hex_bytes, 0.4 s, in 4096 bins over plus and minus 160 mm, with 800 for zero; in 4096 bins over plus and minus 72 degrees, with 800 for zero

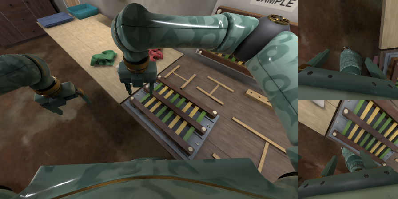R -34 309 237, 0 100 1, 100 0 2, 70. L -333 391 213, 0 100 0, 91 0 42, 110. Base. Camera 519, 0 84 54, 100 0 0

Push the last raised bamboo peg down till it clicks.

7AE8428398008008005D2800800800800800800000800800800
